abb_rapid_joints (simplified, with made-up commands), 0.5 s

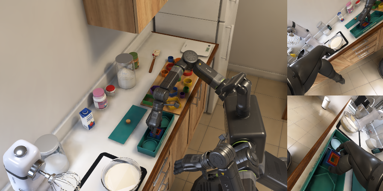R joints -56 145 69 103 115 -43 -9, 481 -31 39, 0 0 -100, 35 94 0, 35, tips 16 13 124, 15 81 126, 6 45 63, -10 43 56, -22 42 51. L joints 141 79 -67 107 112 -112 20, 303 374 283, 0 0 -100, -94 34 0, 96, tips 15 12 123, 21 -106 124, 4 -106 125, -13 -107 122, -28 -104 102. Torso joints 203. Base. Camera 372 1023 1331, 11 -72 -69, -99 -10 -6
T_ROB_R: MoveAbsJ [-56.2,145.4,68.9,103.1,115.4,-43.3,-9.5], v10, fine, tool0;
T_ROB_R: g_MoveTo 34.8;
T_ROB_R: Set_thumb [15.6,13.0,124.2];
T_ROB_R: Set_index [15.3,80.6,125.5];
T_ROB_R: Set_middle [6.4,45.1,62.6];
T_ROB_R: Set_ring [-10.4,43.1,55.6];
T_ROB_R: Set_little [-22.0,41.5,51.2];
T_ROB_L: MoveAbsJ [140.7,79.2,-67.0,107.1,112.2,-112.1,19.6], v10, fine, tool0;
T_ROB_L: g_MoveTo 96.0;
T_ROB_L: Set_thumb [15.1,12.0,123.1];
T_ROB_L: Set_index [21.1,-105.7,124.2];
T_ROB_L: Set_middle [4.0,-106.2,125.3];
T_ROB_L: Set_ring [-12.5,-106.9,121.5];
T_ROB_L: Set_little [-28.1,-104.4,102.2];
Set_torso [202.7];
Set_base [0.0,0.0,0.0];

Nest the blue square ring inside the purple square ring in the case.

T_ROB_R: MoveAbsJ [-56.5,145.5,68.6,103.2,115.0,-42.7,-9.4], v10, fine, tool0;
T_ROB_R: g_MoveTo 39.8;
T_ROB_R: Set_thumb [15.5,9.3,124.2];
T_ROB_R: Set_index [15.0,84.2,125.5];
T_ROB_R: Set_middle [6.4,45.1,62.5];
T_ROB_R: Set_ring [-10.6,43.5,55.3];
T_ROB_R: Set_little [-21.3,40.7,51.4];
Set_base [0.1,0.0,0.0];
